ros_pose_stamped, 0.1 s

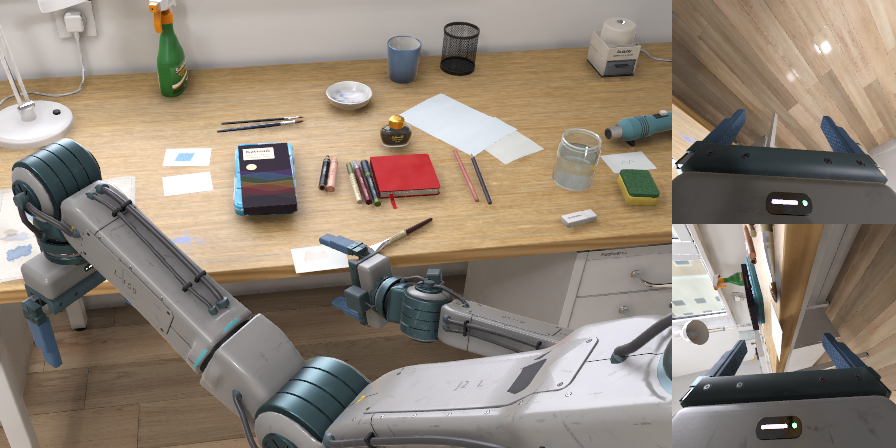R 680 -183 -2, 94 -20 -28, -27 5 -96, 110. L 724 240 194, 0 0 -100, 0 100 0, 110. Camera 111 604 874, 46 -63 -62, -80 -59 1
right_pose: {position: {x: 0.6805, y: -0.1826, z: -0.0016}, orientation: {x: -0.503, y: 0.621, z: -0.469, w: 0.376}}
right_gripper: {position: 0.1100}
left_pose: {position: {x: 0.7243, y: 0.2400, z: 0.1938}, orientation: {x: 0.000, y: -1.000, z: 0.000, w: 0.001}}
left_gripper: {position: 0.1100}

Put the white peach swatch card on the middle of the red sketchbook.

right_pose: {position: {x: 0.6833, y: -0.1815, z: 0.0000}, orientation: {x: -0.481, y: 0.595, z: -0.501, w: 0.404}}
left_pose: {position: {x: 0.7244, y: 0.2400, z: 0.1936}, orientation: {x: 0.000, y: -1.000, z: -0.001, w: 0.001}}
